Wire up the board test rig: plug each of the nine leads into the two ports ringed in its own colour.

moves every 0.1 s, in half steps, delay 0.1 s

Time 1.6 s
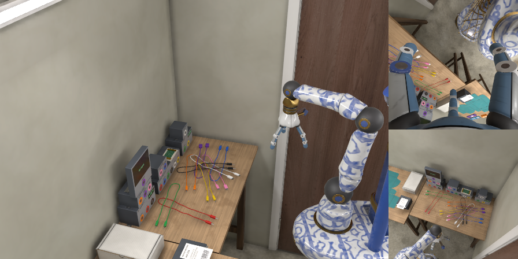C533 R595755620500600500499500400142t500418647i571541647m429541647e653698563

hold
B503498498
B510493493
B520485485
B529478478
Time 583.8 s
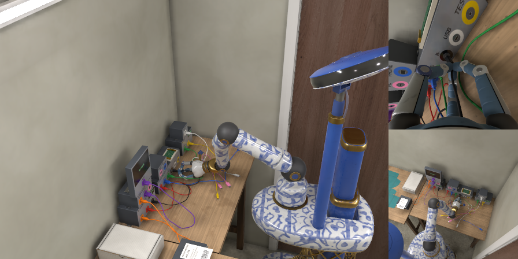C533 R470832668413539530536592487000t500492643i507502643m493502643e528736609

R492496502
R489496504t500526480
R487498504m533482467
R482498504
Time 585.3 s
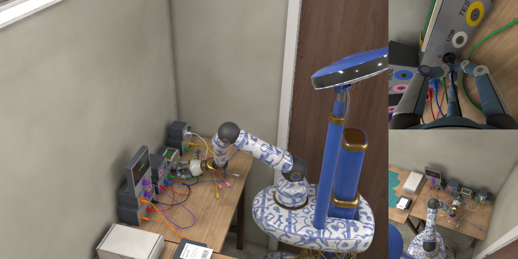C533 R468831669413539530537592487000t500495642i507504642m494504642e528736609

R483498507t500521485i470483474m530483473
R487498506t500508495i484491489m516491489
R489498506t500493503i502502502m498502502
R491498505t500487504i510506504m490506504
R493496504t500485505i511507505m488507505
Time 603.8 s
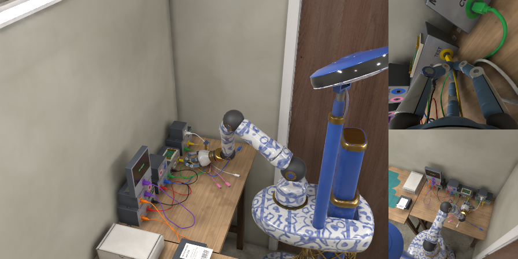C533 R478832690413539529537592489000t500492648i507504648m493504648e536736634

R485498505i488493493m512493494
R481500506t500512494i487492492m513492492
R477500505t500512494i485491491m514491492
R475500506t500510495i487491493m513492493
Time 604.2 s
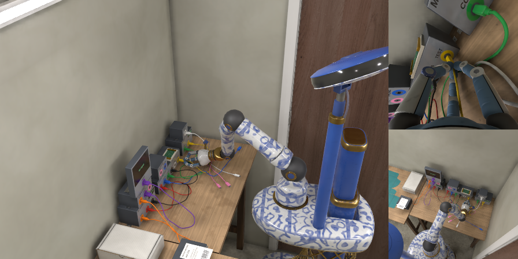C533 R478831691413539529537592489000t500493648i507505648m493505648e536735634

R477500505t500509496i489492494m511493494
R471500507i488492493m512492493
R467500508i489492493m511492494
hold
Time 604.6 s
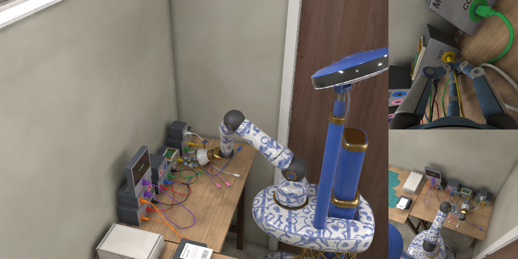C533 R476830691413539530537592489000t500495647i506507648m492507648e536735633

hold
Ri490491494
hold
Rt500504498
R479504507t500499499i495494496m506492496
R485504505t500490501i504499498m498497498
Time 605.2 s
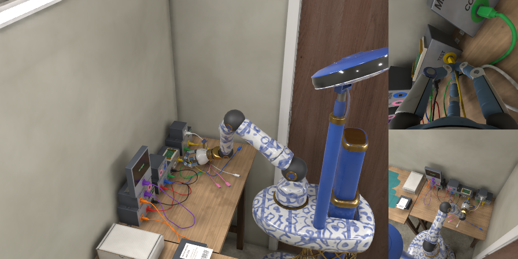C533 R476830691413539530537592489000t500497646i506507648m492509648e536735633

R488504502t500485501i510503498m492500499
R490502501t500484502i511504499m491502500
R497502499t500488501i510504500m492502500
R508496498t500496500i505502500m496502500
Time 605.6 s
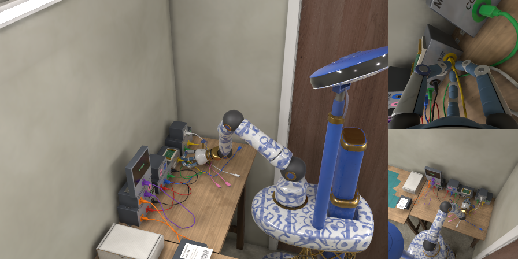C533 R474831691413539529537592489015t500484646i512508646m487508646e535736633

R511482496i501501500
R511470496t500501500
R513462496t500501500m501500500
R513460496
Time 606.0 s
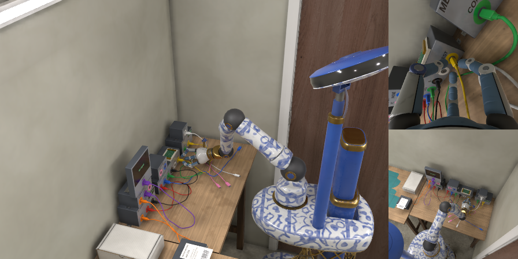C533 R477827691413539529537592489024t500480647i517510646m483510646e537733632

R517452495
R523446493498502501500t500499500i501501500m499501500
R531450490493508504500
R538460486486516509500
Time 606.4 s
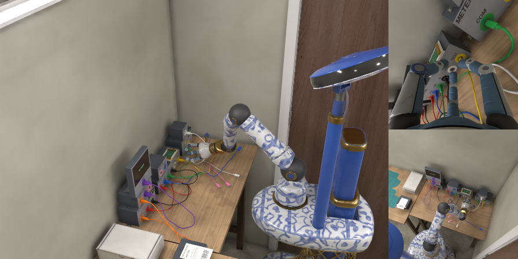C533 R480818690413539530537592488023t500481646i517510646m484510646e543724629

R538474486473524508500
R536482487459530509500
R534488487449534506500
R530492488448534502500
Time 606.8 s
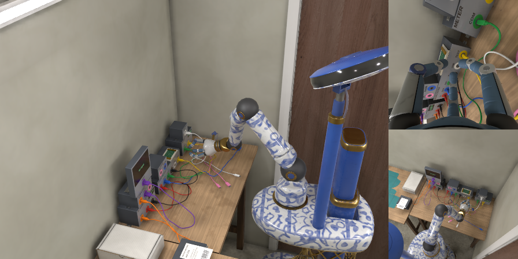C533 R488811687416539536527590466025t500480647i518511646m483511646e551716625

R531496490449534499500
R529498491451534499500
R528498489451536497500
R528498489453538496500
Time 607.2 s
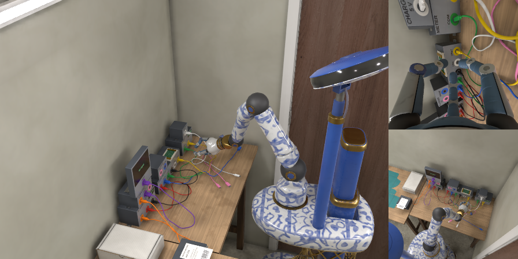C533 R495811685425552540513571431025t500480647i518511646m483511646e561709622

R530498488454540494500
R528498489458542492500
R529498491460546492500
R528498489461548489500
